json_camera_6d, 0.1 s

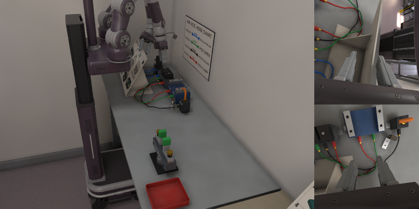R 38 -277 1636, 13 88 45, 30 40 -86, 42. L -94 -373 1821, -28 95 -17, -84 -32 -44, 44. Base. Camera 897, 2 -85 -53
{"right": {"position": [0.038, -0.277, 1.636], "rotation": [0.945, -0.248, 0.213, 0.300, 0.402, -0.865], "gripper": 0.042}, "left": {"position": [-0.094, -0.373, 1.821], "rotation": [0.475, -0.023, -0.880, -0.836, -0.324, -0.443], "gripper": 0.044}, "base": [0.000, 0.000, 0.000]}

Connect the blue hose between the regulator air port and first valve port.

{"right": {"position": [0.039, -0.277, 1.636], "rotation": [0.945, -0.248, 0.213, 0.300, 0.402, -0.865], "gripper": 0.047}, "left": {"position": [-0.077, -0.400, 1.808], "rotation": [0.475, -0.023, -0.880, -0.836, -0.324, -0.443], "gripper": 0.047}, "base": [0.000, 0.000, 0.000]}
